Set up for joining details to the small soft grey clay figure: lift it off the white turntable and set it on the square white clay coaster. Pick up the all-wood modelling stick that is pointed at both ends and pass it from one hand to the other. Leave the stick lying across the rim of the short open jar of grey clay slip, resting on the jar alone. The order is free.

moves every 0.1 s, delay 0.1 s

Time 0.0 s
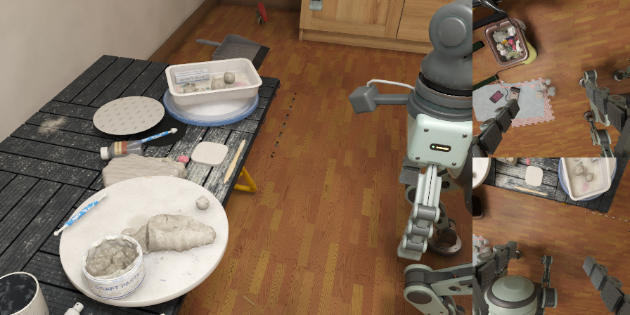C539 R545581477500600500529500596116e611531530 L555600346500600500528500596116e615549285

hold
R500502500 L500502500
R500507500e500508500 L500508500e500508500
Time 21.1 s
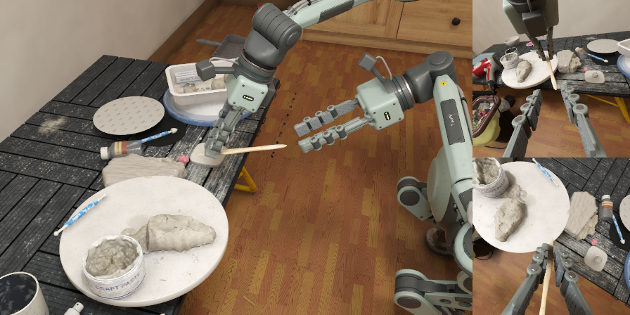C539 R492625414457590498494500600012e585566468 L536622417412547494493500600037e583609337

hold
L499501501
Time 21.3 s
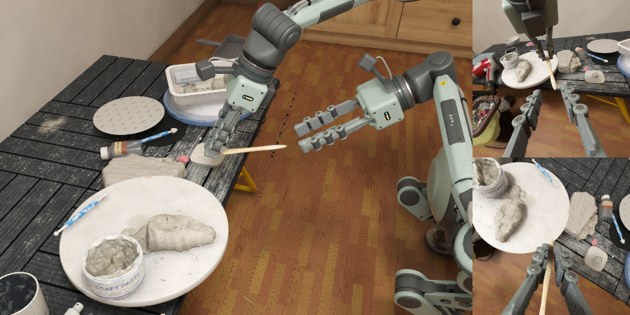C539 R492625414457590497494500600012e585566468 L536622417412547494493500600037e583609337

L491505502500498499500
L482508502500496499500
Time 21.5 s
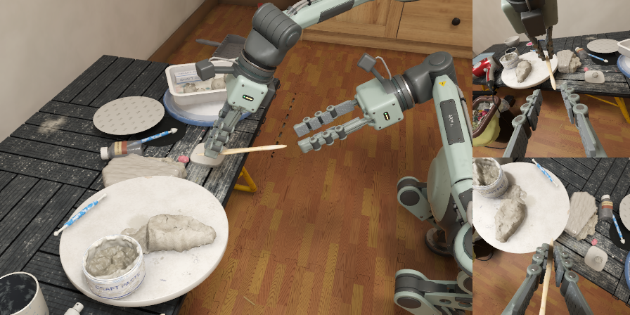C539 R492625414457590497494500600012e585567468 L534623417412547493492500600037e583609338

L478510503500495499500
L479511504500496499500
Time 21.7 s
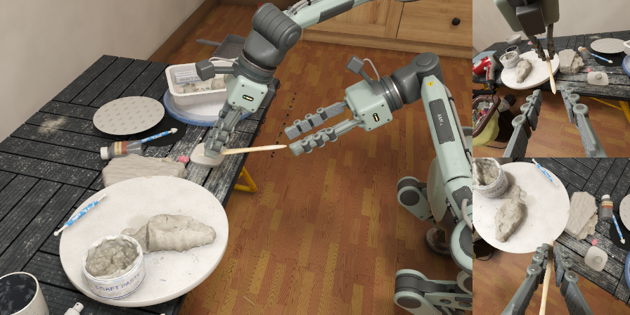C539 R492625414457590497494500600012e585567468 L529625418413548490488500599037e582610340

L483509501e496497504
L489506499501499500500
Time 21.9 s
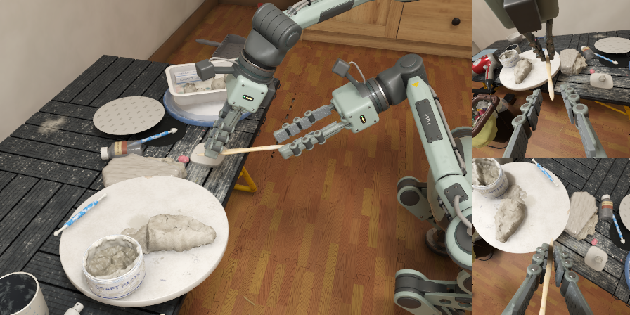C539 R492625414457590497494500600012e585567468 L525627418413548488486500599037e581609341

L494503499
hold
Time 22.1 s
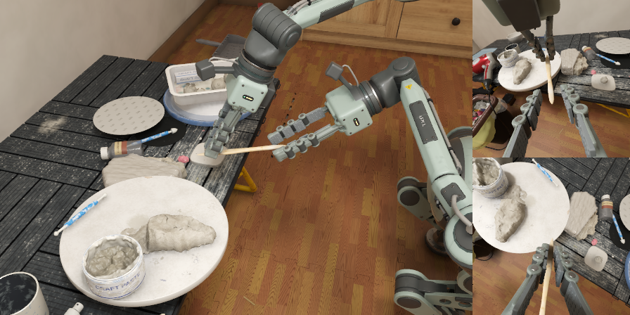C539 R492625414457590497494500600012e585567468 L523628418413548488486500599037e581609341

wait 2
L501500500500500500469
hold
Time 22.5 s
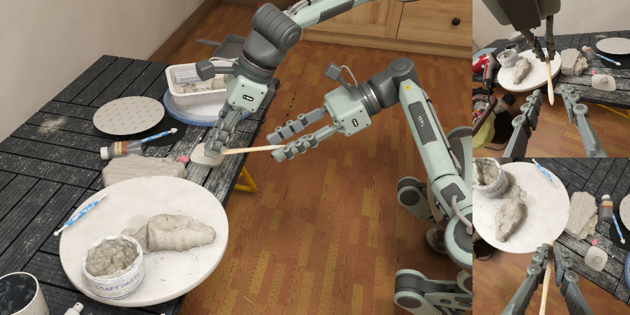C539 R492625414457590497494500600012e585567468 L524628418413548488486500599037e581609341

hold
hold
